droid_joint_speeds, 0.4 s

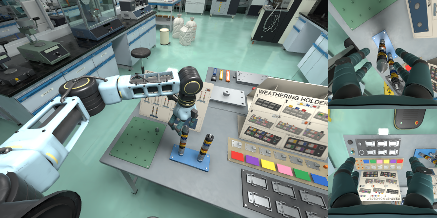R joints 17 112 2 108 -63 101 107, 360 -427 432, 0 0 -100, 0 100 0, 112, tips 19 -66 131, 19 66 131, -19 66 131, -19 -66 131. L joints 82 26 -83 93 82 -94 -142, 476 62 237, 0 0 -100, 88 -48 0, 54, tips 19 35 131, 19 -35 131, -19 -34 131, -19 34 131. Torso joints 775. Base. Head 19 46. Camera 130 24 688, 66 23 -72, 32 -95 0

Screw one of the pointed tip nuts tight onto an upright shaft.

[-0.01, 0.00, 0.01, -0.01, 0.00, 0.00, 0.00, 0.00, 0.000, 0.000, 0.000, 0.000, 0.000, 0.000, 0.000, 0.000, 0.000, 0.000, 0.000, 0.000, -0.07, 0.04, 0.07, 0.17, -0.03, -0.06, 2.30, 0.54, 0.000, -0.002, 0.000, 0.000, 0.002, 0.000, 0.000, 0.003, 0.000, 0.000, -0.003, 0.000, -0.002, 0.000, 0.000, 0.000, 0.00, 0.00]
